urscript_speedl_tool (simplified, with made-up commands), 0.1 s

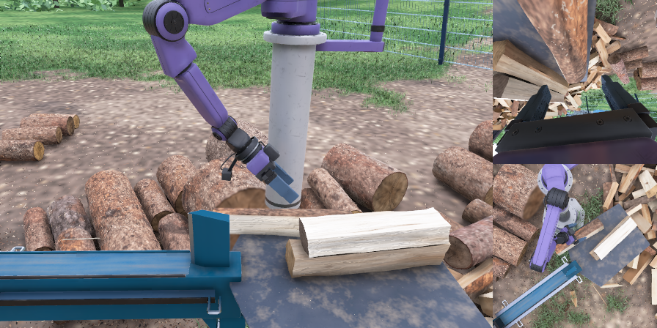R 112 443 753, 73 67 -12, 2 16 99, 94. Camera 1091, 1 45 89, 100 -2 0

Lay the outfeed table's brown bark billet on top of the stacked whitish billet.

speedl(in_tool([0.061, 0.015, 0.061, 0.06, 0.27, 0.00]), a=5)
rq_move(0)
